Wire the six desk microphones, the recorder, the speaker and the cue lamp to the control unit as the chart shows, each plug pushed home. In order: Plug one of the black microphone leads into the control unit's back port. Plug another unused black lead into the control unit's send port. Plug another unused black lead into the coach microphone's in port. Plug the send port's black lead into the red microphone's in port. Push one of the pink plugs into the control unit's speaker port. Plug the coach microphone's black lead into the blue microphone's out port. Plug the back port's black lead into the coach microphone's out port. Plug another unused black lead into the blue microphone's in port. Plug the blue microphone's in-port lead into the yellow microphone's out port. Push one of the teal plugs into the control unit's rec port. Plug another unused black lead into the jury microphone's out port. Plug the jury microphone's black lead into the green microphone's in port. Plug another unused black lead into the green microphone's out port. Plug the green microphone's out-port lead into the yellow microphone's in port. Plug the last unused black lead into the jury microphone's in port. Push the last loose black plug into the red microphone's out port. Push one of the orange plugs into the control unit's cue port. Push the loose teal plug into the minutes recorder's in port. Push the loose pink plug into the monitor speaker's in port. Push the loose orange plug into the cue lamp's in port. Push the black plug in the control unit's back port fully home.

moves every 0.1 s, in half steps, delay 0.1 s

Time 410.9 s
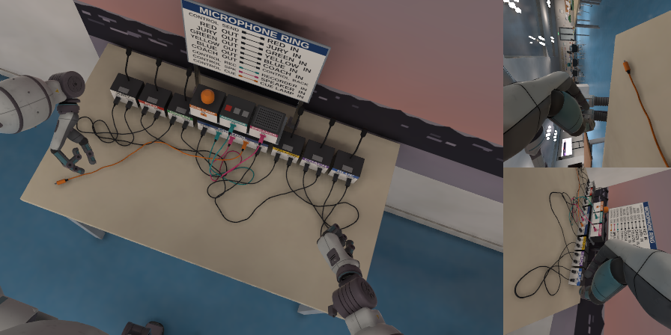C570 R589815309554571545435500576011t521535653i523580655m509554592e601735162 L388834370554557438571509570011t521464653i523419655m509446592e331742343

L488510502501542502500e553480529
L488510502501542502500e556470531
L488508502501542502500e553470527
L487510500501542502500e547478523
L488508502501542502500e539482518
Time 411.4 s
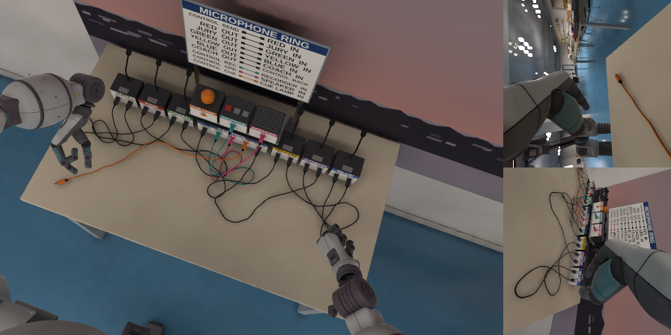C570 R589815309554571545435500576011t521535653i523580655m509554592e601735162 L383837370528557423591509540011t521464653i523419655m509446592e343736350

L487510500501542502500e533488514
L489510498501542502500
L489508498501542502500
L489510498501540502500
L489512498501540502500
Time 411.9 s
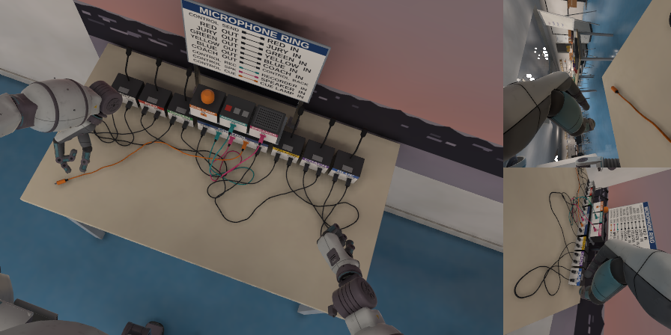C570 R589815309554571545435500576011t521535653i523580655m509554592e601735162 L379839369499557418599509505011t521464653i523419655m509446592e350734352

L489510498502540499500
L489508498502542499500
L488508496500540500500e512482504
L489510493501540502500
L489510493501540502500
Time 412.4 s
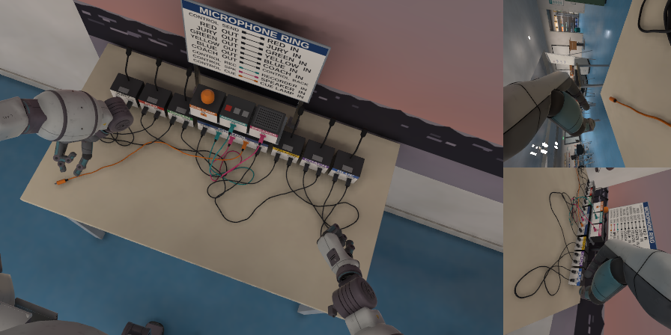C570 R589815309554571546435500576011t521535653i523580655m509554592e601734162 L374842368470557424595509470011t521464653i523419655m509446592e352731354

L489510493500540500500e493496498
L487508494500540500500e489498498
L485510493500540500500
L485510493501540502500
L486510492501540502500
